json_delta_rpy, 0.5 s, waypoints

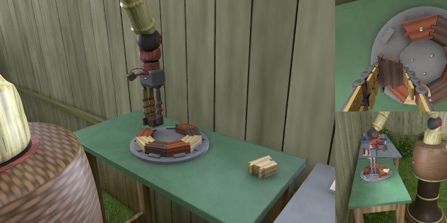R 595 199 84, 0 0 -100, -17 -99 0, 46. Base. Camera -9 -478 416, 67 67 -33, 70 -72 -5

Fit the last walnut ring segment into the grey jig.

{"arm": {"position": {"x": -0.2, "y": 0.8, "z": -9.1}, "rotation": {"roll": 0.0, "pitch": 0.0, "yaw": 0.1}, "grip": 0.29}}
